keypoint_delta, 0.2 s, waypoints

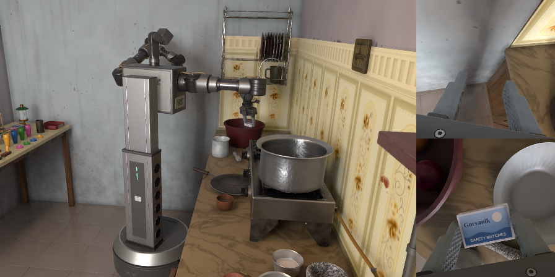R 294 594 2268, 18 96 20, 72 1 -69, 57. L -135 438 2664, 30 74 60, 90 -1 -43, 44. Base. Camera 1611, 1 30 95, 100 -2 0

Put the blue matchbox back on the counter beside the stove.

R531500480521501495497500485 L500500500 B500500500
